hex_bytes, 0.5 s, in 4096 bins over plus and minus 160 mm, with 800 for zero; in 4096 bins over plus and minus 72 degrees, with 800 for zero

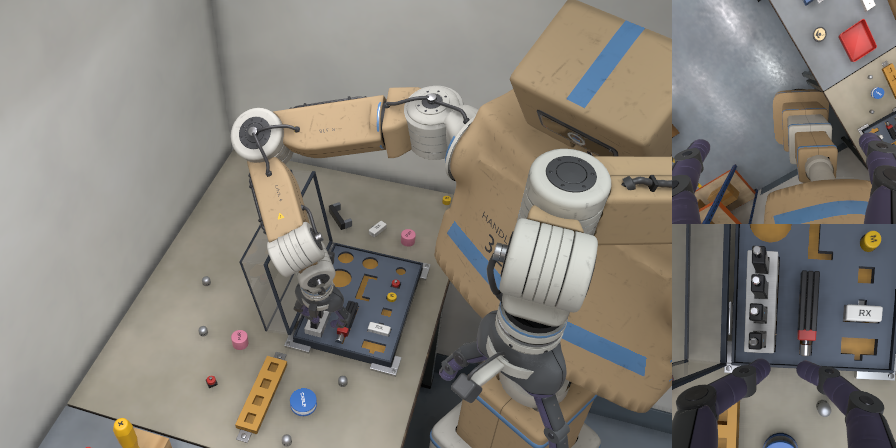R -36 1186 900, 7 97 23, 95 0 -30, 22, tips 0 -20 146, 0 19 147. L 165 694 401, -2 100 -1, -66 0 75, 126, tips 0 75 146, 0 -74 147. Base. Camera 1275, -1 71 70, 100 1 0

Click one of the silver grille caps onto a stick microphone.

36860672980179B801D328008008008008008008077FA803800800800000800800800800800800800800800
